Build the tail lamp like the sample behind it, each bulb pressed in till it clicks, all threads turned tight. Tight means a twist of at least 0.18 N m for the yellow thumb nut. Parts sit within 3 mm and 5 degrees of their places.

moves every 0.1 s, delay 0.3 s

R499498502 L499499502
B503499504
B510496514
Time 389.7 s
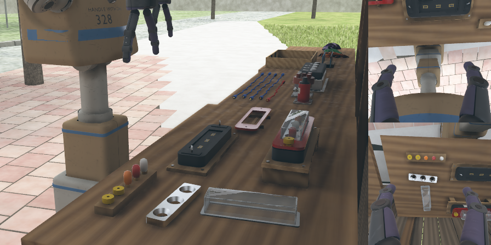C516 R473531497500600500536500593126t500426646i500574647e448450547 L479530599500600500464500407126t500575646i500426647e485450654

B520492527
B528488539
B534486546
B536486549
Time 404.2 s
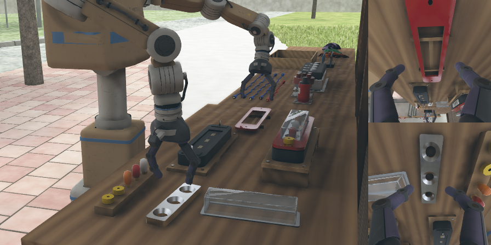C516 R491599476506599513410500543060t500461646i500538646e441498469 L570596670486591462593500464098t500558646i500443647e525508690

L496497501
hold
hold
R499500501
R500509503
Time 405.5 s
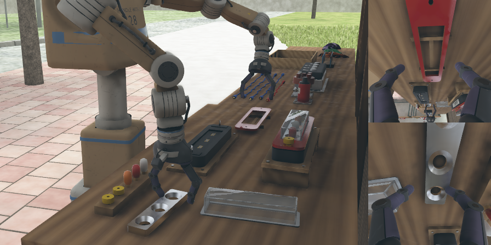C516 R492613478505599513410499543060t500461646i500538646e447504471 L570596670486592462593500464098t500558646i500443647e525507691

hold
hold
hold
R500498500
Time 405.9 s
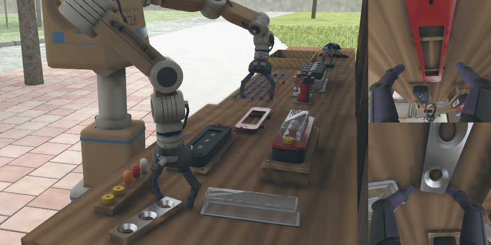C516 R491615478506599513410500543060t500461646i500538646e448506471 L570596670486592462593500464098t500558646i500443647e525507691

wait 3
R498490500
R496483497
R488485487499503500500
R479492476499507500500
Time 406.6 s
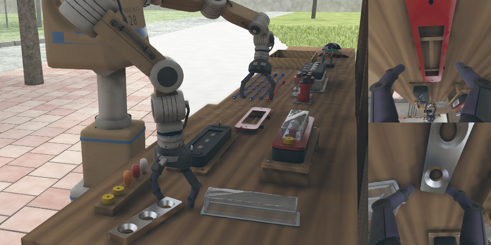C516 R492615478506599513410500543060t500461646i500538646e448506471 L570596670486592462593500464098t500558646i500443647e525507691

R471497467500509500500 L497498500
R471499466500509500500
R476501472500507500500
R482504480500505500500
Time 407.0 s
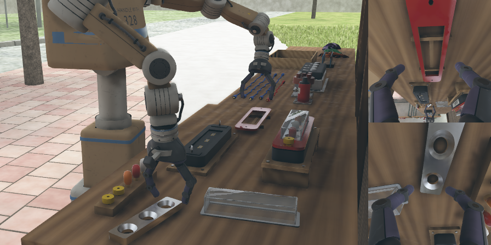C516 R487610472506599512412500548060t500461646i500538646e442503469 L570596670486591462593500464098t500558646i500443647e525507691

R490509490499503500500
R497511497
R499508501
R499502502500500500500
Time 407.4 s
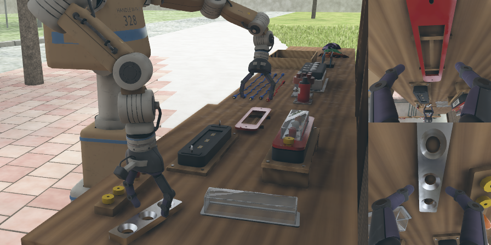C516 R477611460508599512418500557060t500461646i500538646e434503468 L570595669486592462593500464098t500558646i500443647e525507691

hold
hold
Rt500506500i500494500
Rt500512500i500488500
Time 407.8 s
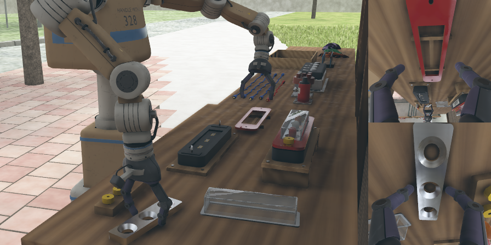C516 R477615459508599511418500557060t500461646i500538646e435505468 L570595669486592462593500464098t500558646i500443647e525507691

Rt500512500i500488500
Rt500507500i500492500
Rt500502499i500495499
Rt500506498i500488497
R499497501t500510497i500483495
